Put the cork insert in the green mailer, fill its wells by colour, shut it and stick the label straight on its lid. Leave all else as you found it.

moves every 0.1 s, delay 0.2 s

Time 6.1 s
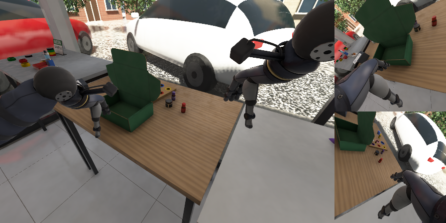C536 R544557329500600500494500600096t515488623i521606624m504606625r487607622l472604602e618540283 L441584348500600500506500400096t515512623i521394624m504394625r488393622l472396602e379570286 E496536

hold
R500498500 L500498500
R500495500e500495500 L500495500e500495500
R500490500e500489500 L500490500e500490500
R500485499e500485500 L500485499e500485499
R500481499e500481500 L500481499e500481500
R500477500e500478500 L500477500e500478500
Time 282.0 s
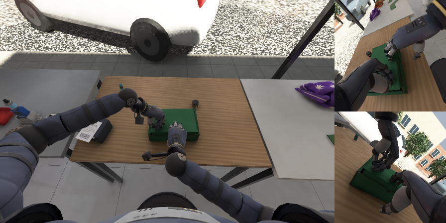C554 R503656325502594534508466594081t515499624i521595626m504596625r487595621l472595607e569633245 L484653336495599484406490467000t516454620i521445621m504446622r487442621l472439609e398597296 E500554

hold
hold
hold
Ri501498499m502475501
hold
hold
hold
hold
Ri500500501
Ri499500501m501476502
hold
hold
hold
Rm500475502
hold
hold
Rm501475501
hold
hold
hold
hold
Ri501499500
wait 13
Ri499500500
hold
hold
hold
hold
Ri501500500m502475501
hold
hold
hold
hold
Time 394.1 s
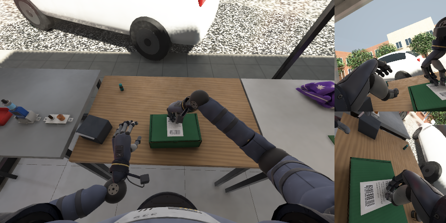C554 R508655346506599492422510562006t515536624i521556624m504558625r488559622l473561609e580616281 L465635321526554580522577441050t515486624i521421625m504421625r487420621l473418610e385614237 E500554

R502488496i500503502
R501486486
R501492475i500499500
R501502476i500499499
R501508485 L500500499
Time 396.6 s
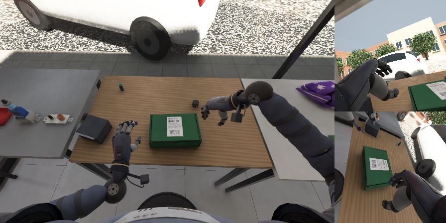C554 R546633332507599492422511562050t515514624i521579625m504579625r488580622l472582609e612601264 L465635320526554580522577441050t515486624i521421625m504421625r487420621l473418610e385614236 E500554

hold
R490502499t500505500i500496500m500496500r500496500l500497500
R478506498t500513500i500488500m500488500r500488500l500489500
R467509497i500488500m500488500r500488500l500489500
R460510497500501500500t500511500i500487500m500487500r500488500l500489500
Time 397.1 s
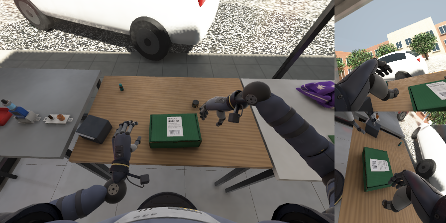C554 R544633332507599491422511562049t515515624i521579625m504578625r488579622l472581609e611602265 L465635320526554580522577441050t515486624i521421625m504421625r487420621l473418610e385614236 E500554

R457510496t500510500i500489500m500489500r500489500l501488500
R457510496t500509500i500494500m500494500r500495500l501494500
R458511496499500500500t500503500i500495500m500496500r500495500l500494500
R460513496i500498500
R469517496t501504499i500495499m500497499
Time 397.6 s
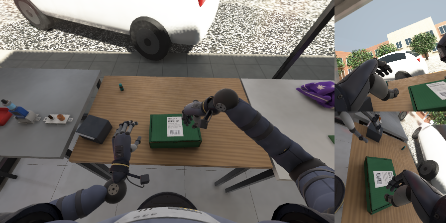C554 R521639330507599491423511563012t515533624i521560626m504560626r488561622l473563610e598611272 L465635320526554580522577441050t515486624i521421625m504421625r487420621l473418610e385614236 E500554

R480521497t500502500i500499500m500499500
R490522498t501503499i500498499m500499499
R497519498t500500501i500502500m500501500
R500511499
hold
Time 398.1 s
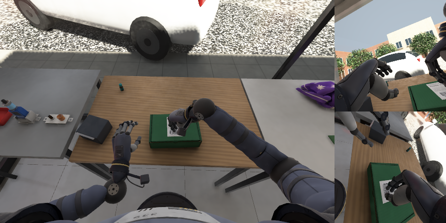C554 R508649328507599490423512562006t515536624i521557625m504558625r488559622l472561610e587617274 L466635320526554580522577441050t515486624i521421625m504421625r487420621l473418610e385614236 E500554

hold
R500501500
R500506499
R500511499
R500512499
R500511500
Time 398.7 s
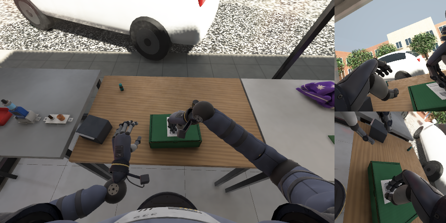C554 R508652328507599490423511563008t515535625i521559625m504559625r488559622l472561610e587618272 L465635320526554580522577441050t515486624i521421625m504421625r487420621l473418610e385614236 E500554

R501509499
hold
Rt500500499
R502507499i500504502
R502498499i500505502m499502501
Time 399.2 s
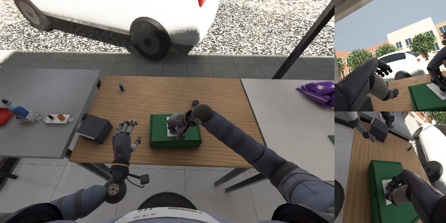C554 R508655329506599491423510563006t515535625i521556624m504557624r488559622l472561610e587619272 L465635321526554580522577441050t515486624i521421625m504421625r487420621l473418610e385614237 E500554

R503486499t500495500i500510502m499508502r500504500l501505500
R503470502t500487501i500518501m500514501r500512500l500511500
R506460502t500480501i500518500m500518500r500517500l500519500
R521463500t500484500i500514499
R538471500m500508499r500510500l500510499
